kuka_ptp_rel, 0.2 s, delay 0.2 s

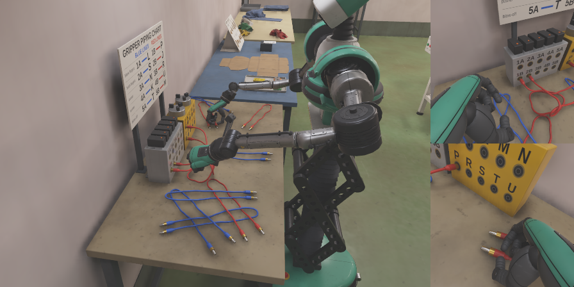R joints 14 36 -15 78 66 -53 -15, 500 -272 3, -9 33 -94, 96 27 0, 3, tips 18 32 107, 19 57 107, 6 43 74, -10 40 66, -21 39 59. L joints 70 92 -91 111 107 -27 11, 434 322 180, -1 -50 -87, -100 3 -1, 13, tips 18 -27 106, 17 -67 108, 6 -43 74, -10 -40 66, -22 -39 59. Torso joints 390. Base. Camera 241 1202 818, 15 -84 -53, -99 -17 0

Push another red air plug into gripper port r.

R: PTP_REL {A1 -0.04, A2 0.29, A3 0.11, A4 0.68, A5 -0.11, A6 -0.37, A7 0.61}
R: GRIP(13.6)
R: SET_thumb({thumb_x 0.0, thumb_y 0.1, thumb_z -1.7})
R: SET_index({index_x -0.5, index_y 3.2, index_z 0.5})
L: PTP_REL {A1 0.00, A2 -0.07, A3 0.00, A4 -0.07, A5 0.00, A6 -0.01, A7 0.00}
L: GRIP(13.5)
